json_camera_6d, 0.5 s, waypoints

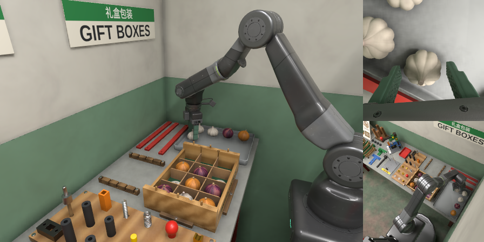R 54 58 1030, 0 92 40, 26 39 -88, 62. Base. Camera 499, 0 -92 -40
{"arm": {"position": [0.054, 0.058, 1.030], "rotation": [0.965, -0.107, 0.240, 0.263, 0.386, -0.884], "gripper": 0.062}, "base": [0.000, 0.000, 0.000]}

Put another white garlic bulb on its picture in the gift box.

{"arm": {"position": [0.054, 0.058, 1.030], "rotation": [0.965, -0.107, 0.240, 0.263, 0.385, -0.885], "gripper": 0.052}, "base": [0.000, 0.000, 0.000]}
